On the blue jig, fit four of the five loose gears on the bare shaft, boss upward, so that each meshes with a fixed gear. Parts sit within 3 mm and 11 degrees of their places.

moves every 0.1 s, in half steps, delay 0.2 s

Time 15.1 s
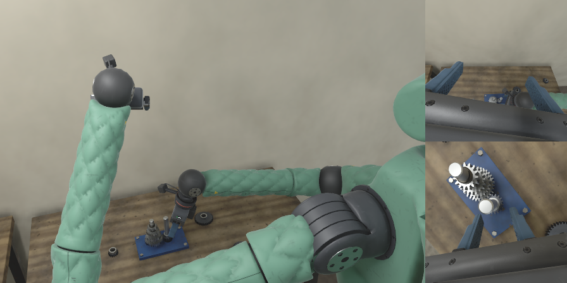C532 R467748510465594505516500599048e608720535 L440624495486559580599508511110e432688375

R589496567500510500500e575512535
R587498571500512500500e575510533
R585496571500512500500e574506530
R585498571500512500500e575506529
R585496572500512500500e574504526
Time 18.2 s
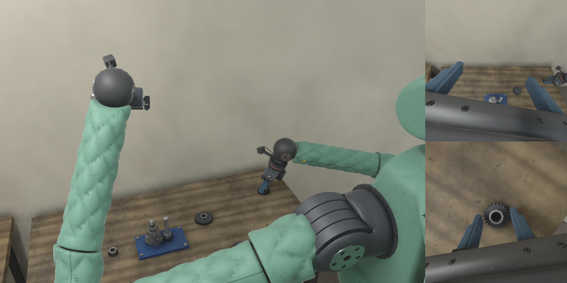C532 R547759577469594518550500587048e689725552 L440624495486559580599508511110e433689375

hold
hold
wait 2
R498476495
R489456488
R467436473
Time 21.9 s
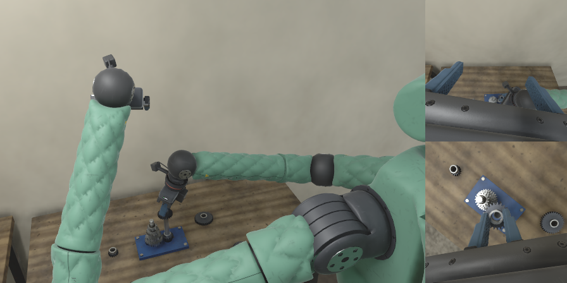C532 R457728509467593513536500593024e595706534 L440624495486559580599508511110e432688375

R504508499
R503506499
R503508497
R503508497
R503506499
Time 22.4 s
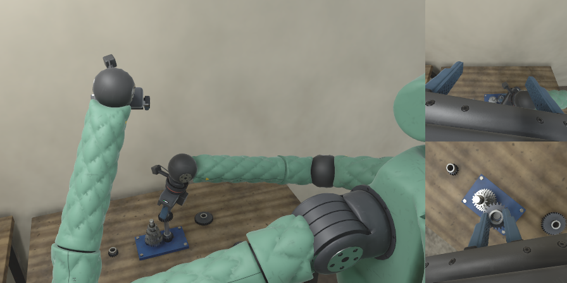C532 R457732509467593513536499593024e595708533 L440624495486559580599508511110e432688375

hold
hold
R503496497500498500500
hold
R503496499
R503500499
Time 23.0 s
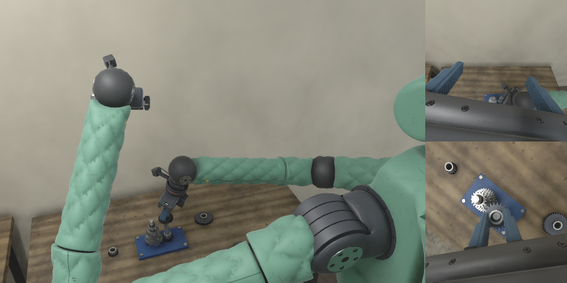C532 R457733509467593513535499594024e595708533 L440624495486559580599508511110e432688375

R503514499
R503530499
R503542499
R503542499
R503536499
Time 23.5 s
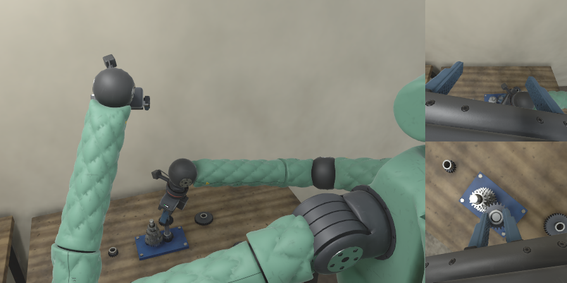C532 R457738509467593513535500594024e596711532 L440624495486559580599508511110e432688375

R503526497
R503522497
R503516499
R503512499e491512484
R503506499
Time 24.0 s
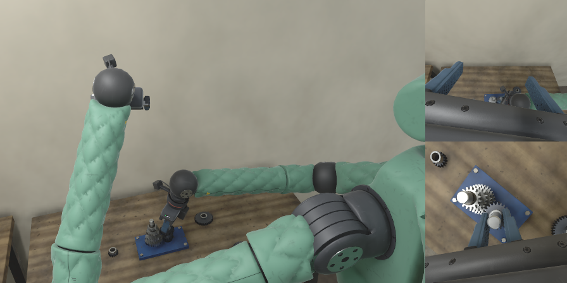C532 R457747509467593513535500594024e597714531 L440624495486559580599508511110e432688375

hold
R503498499
hold
hold
R503498499500500500510
R503496499500500500509
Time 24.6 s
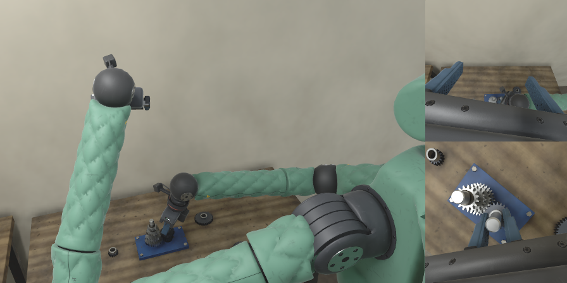C532 R457749509467593513535500594024e598715530 L440624495486559580599508511110e432688375

R503494499
R505490498
R515478495
R531468490500500500515
R564470482
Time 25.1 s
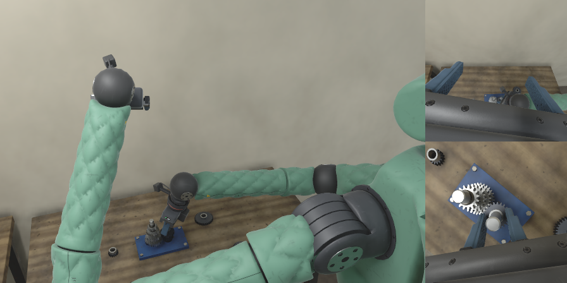C532 R458747509467593513535500594033e598715531 L440624495486559580599508511110e432688375

R595482476
R614494477500498500500
R619502481
R621506483499496497500e582534525
R620506485e583534523
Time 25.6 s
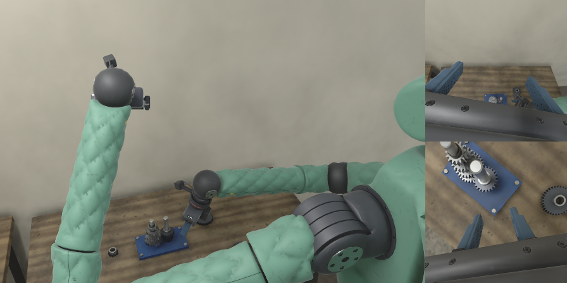C532 R481743504466593513534499594048e615720540 L440624495486559580599508511110e432688375

R620508485499496497500e586530522
R617508486
R613510487
R600514489499498497500
R574522490
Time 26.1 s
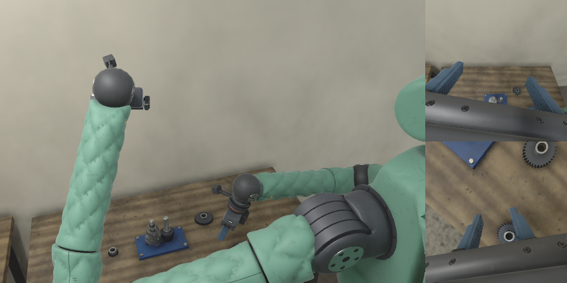C532 R511746500467594512532500595048e639727546 L440624495486559580599508511110e432689375

R541524493
R516516497
hold
hold
hold
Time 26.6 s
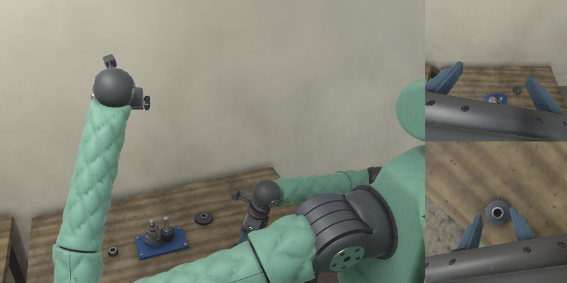C532 R521751499468594511531500595048e648730547 L440624495486559580599508511110e433689375

R503510499
R500526500
R500534500
R500534500
R501522498
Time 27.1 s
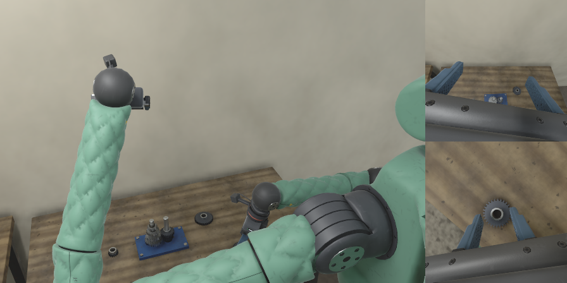C532 R520756499468594511531500595048e649732546 L440624495486559580599508511110e432689375

R503512499502500501465
R503504499
hold
hold
hold
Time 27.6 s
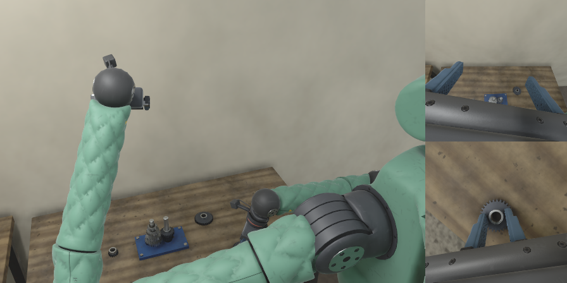C532 R520759499468594511531499595024e650733545 L440624495486559580599508511110e432689375

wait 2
R494478500
R482456502
R456436505499498502500
R433430508500496500500
R414430510500496500500
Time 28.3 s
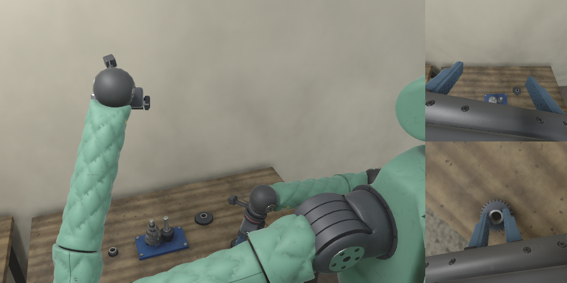C532 R514750500467594511531500595024e645730546 L440624495486559580599508511110e432689375

R406436513502496501500
R406442513501496503500
R406442513499496502500
R404442515499494502500e408456478
R404444513502494501500e409456474
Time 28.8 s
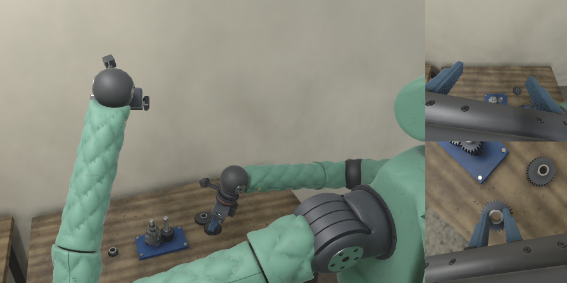C532 R491737504467594510527500596024e622718545 L440624495486559580599508511110e432689375

R404446513
R404450513501496503500
R406460513
R419478512
R446500508502498501500
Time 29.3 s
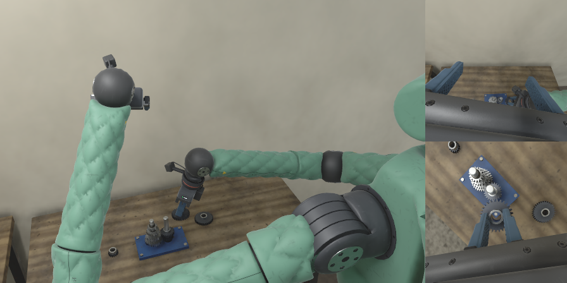C532 R463725508467594508523499597024e601705539 L440624495486559580599508511110e432688375

R475516504
R495514502
R502504501
hold
hold
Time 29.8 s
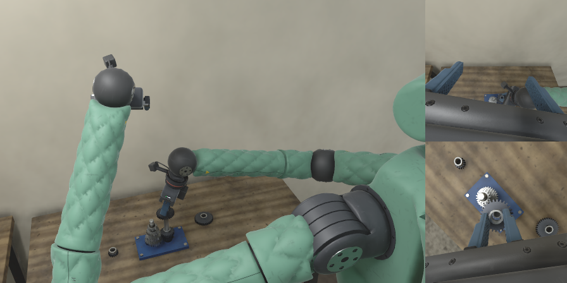C532 R457727509467594509522499597024e595703536 L440624495486559580599508511110e432688375

hold
R503500497
R503504499
R503508499
R503508499
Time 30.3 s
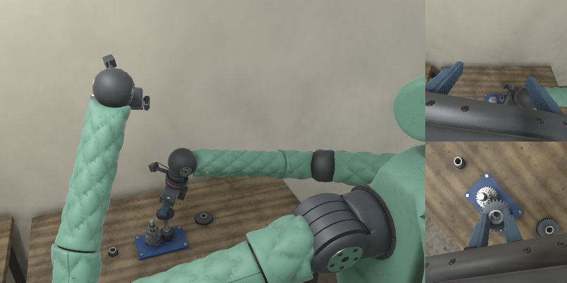C532 R457729509467594509522499597024e595704536 L440624495486559580599508511110e432688375

R503508497
R503506497
R503506499
R503508499
R503508499
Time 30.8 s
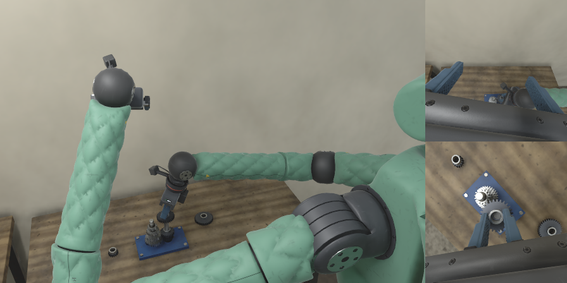C532 R457731509467594509522499597024e596705535 L440624495486559580599508511110e432688375

hold
hold
hold
R503510497e492512487
R503526497
R503534499
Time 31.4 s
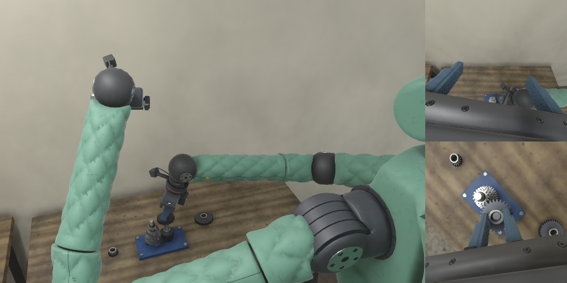C532 R457733509467594509522499597024e596706535 L440624495486559580599508511110e432688375

R503530499
R504526499
R504520499
R503512499
R503508499
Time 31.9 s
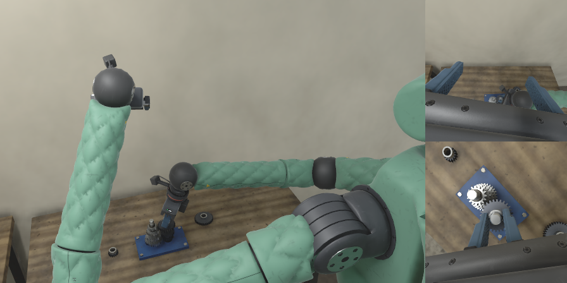C532 R457742509467594509522499597024e597710534 L440624495486559580599508511110e432688375

hold
R503500499
hold
hold
R503498499498500499510
R503496499498500499509
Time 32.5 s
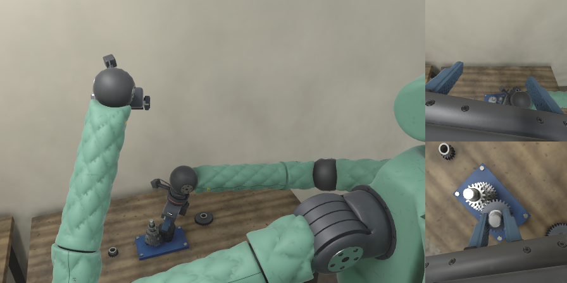C532 R457744509467594509522499597024e598711533 L440624495486559580599508511110e432688375

R503496499500500500500
R505492498
R514480496
R527470497500500500515
R550472503500502500500
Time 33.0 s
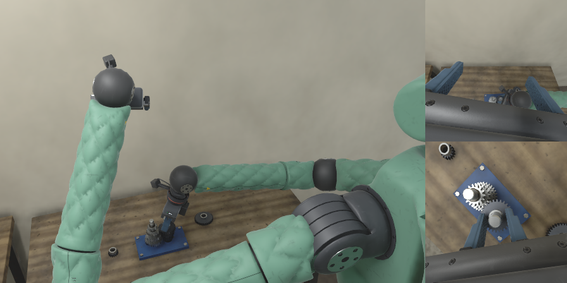C532 R458743509467594508522499598033e598711534 L440624495486559580599508511110e432688375

R571484517e546518525
R575502546499504502500
R572514572499508502500
R567520585499508502500
R563524586499508502500
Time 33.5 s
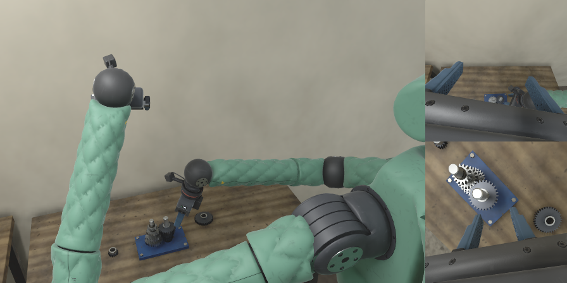C532 R474741517466594509526500597048e613714542 L440624495486559580599508511110e432688375

R559528580499508502500
R548526568501506503500
R533526546
R520524526500502500500
R509514510
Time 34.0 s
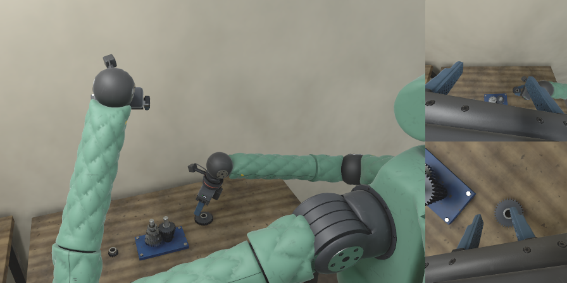C532 R487748536465593511531500595048e630717549 L440624495486559580599508511110e432689375

R504502501
hold
hold
R501510496
R501526496
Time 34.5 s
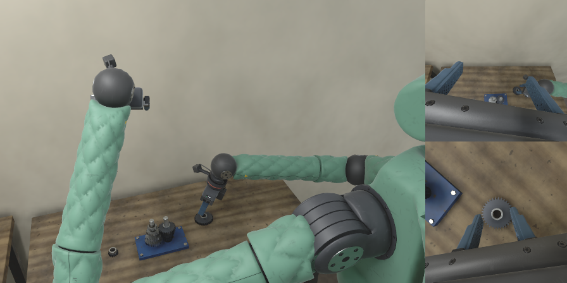C532 R488750538465593511531500595048e631718549 L440624495486559580599508511110e432689375

R501536496
R501532498
R501522498
R503510499502500501464
R503502499
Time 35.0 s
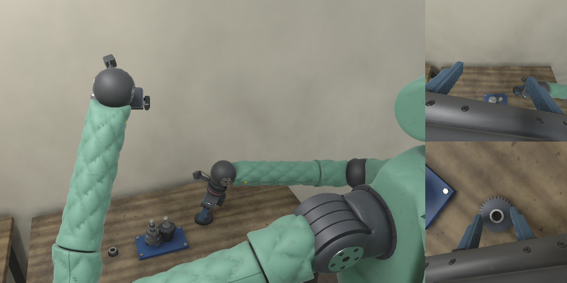C532 R487758537465593511531500595048e631721547 L440624495486559580599508511110e432689375

R503500499
hold
hold
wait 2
R499478496
R493454491e474488495
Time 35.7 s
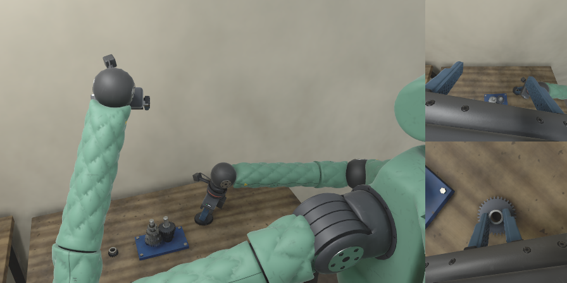C532 R487759537465593512531500595024e632722547 L440624495486559580599508511110e432689375

R478424477500498500500
R467410463
R457404453500496500500
R450406448
R448414450502496501500
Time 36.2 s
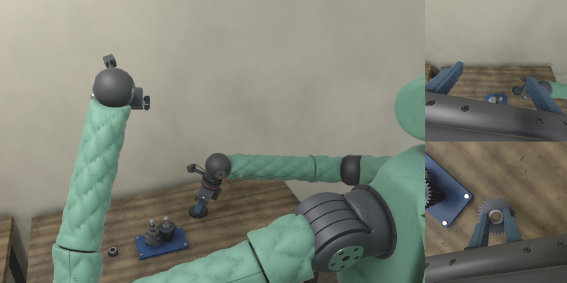C532 R481742531466593511530500595024e622714547 L440624495486559580599508511110e433689375

R445416446502496501500
R444424442499496502500
R443436439499496502500e420468463
R444468442e426482457
R450502448502498501500e438496455
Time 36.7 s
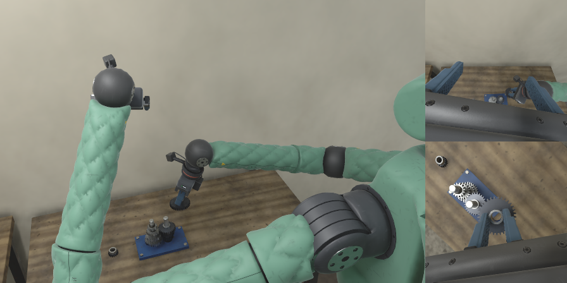C532 R464722515465593510526500596024e604704542 L440624495486559580599508511110e432688375

R467522467
R484524479
R498514493
hold
hold
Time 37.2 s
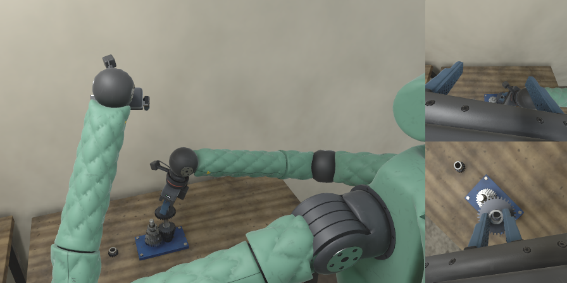C532 R457727509465593510526499597024e596704536 L440624495486559580599508511110e432688375

hold
hold
R503500499
R503506499
R503508499
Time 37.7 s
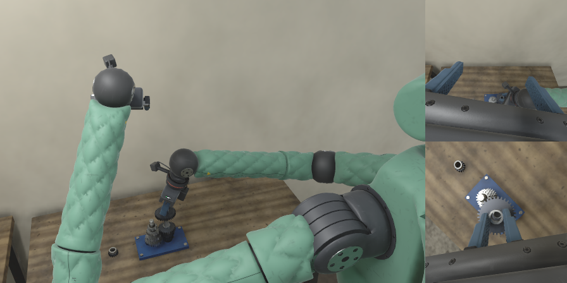C532 R457728509465593510526499597024e596704536 L440624495486559580599508511110e432688375

R503506499
R503506499
R503506499
R503506499
R503506499
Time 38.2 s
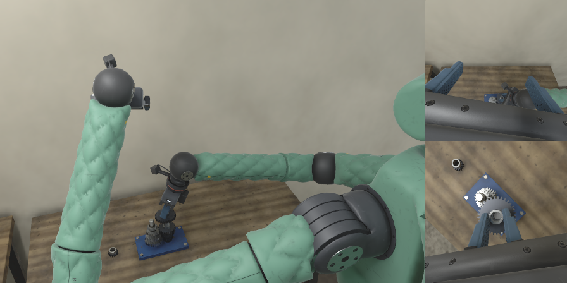C532 R457731509465593510526499597024e596706535 L440624495486559580599508511110e432688375

R503508499
R503508499
R505508498
R505508498
R503506499
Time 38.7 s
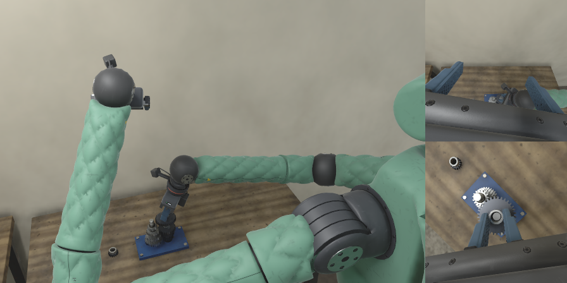C532 R457734509465593510526499597024e597707535 L440624495486559580599508511110e432688375

R503506499
R503506499
R503508499
R503508499
R503506499
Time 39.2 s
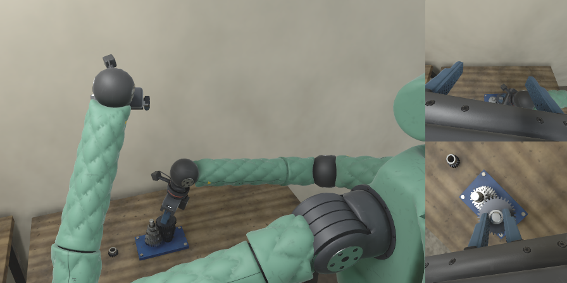C532 R457737509465593510526499597024e597708534 L440624495486559580599508511110e432688375

R503504499
R503502497
hold
hold
R503496499500500500510
